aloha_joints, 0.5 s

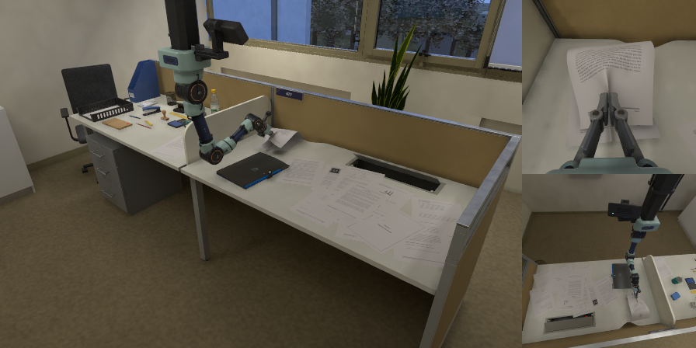R joints -83 6 109 10 -65 168, 28 544 846, -7 78 -62, 100 9 0, 1. Torso joints 199. Base. Camera 1310 -1017 1703, -58 65 -49, 76 65 -2
[-1.450, 0.108, 1.907, 0.182, -1.130, 2.934, 0.02, 0.199, 0.000, 0.000, 0.000]

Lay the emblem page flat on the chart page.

[-1.437, 0.009, 1.849, 0.200, -1.007, 2.890, 0.00, 0.199, 0.000, 0.000, 0.000]
